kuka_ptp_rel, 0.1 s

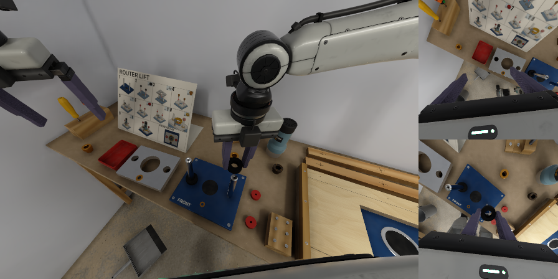R joints 120 32 -107 119 112 -78 81, 356 -101 188, 1 0 -100, 0 -100 0, 43. L joints 131 59 -108 104 105 -94 48, 464 310 296, 21 2 -98, 8 -100 0, 128. Torso joints 385. Base. Head -6 47. Camera 149 -8 513, 68 -7 -73, -10 -99 0

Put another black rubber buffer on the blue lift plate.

R: PTP_REL {A1 -0.48, A2 0.06, A3 -0.38, A4 0.96, A5 -0.86, A6 0.69, A7 0.85}
R: GRIP(41.0)
